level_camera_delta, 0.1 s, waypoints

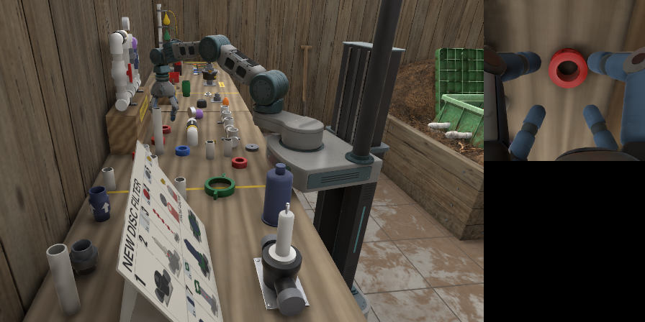R -335 477 1472, 1 100 -1, -82 1 57, 76, tips 0 -47 158, 47 0 158, 0 47 158, -47 0 157. Base. Camera 558, 2 43 90, 100 -4 0

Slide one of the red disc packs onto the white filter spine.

R497500499501499501500t500500500i500500500m500500500r500500500 B500500500
